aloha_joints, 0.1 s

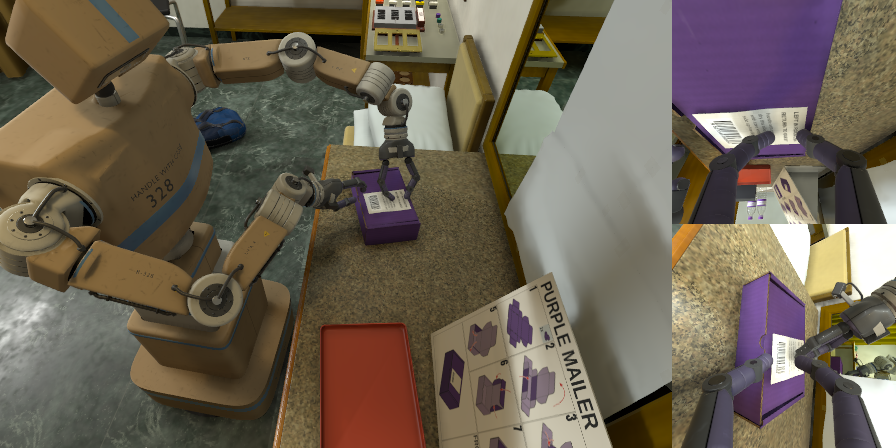R joints 63 1 -64 88 -38 -47 92, 502 134 110, 58 63 -52, 55 17 82, 24, tips 0 -21 146, 0 20 146. L joints 104 13 -126 39 -41 48 -23, 610 177 86, 18 -48 -86, 95 30 3, 24, tips 0 23 147, 0 -18 147. Torso joints 378. Base. Camera 571 -566 785, -12 65 -75, 99 17 0
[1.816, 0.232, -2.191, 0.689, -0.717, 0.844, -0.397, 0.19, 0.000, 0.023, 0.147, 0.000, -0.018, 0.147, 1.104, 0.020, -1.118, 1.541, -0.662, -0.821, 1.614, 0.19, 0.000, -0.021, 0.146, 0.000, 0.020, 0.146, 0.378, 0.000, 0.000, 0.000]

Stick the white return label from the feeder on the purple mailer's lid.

[1.802, 0.229, -2.198, 0.689, -0.725, 0.847, -0.393, 0.07, 0.000, 0.003, 0.140, 0.000, -0.016, 0.147, 1.106, 0.018, -1.115, 1.538, -0.666, -0.820, 1.615, 0.19, 0.000, -0.021, 0.146, 0.000, 0.020, 0.146, 0.377, 0.000, 0.000, 0.000]
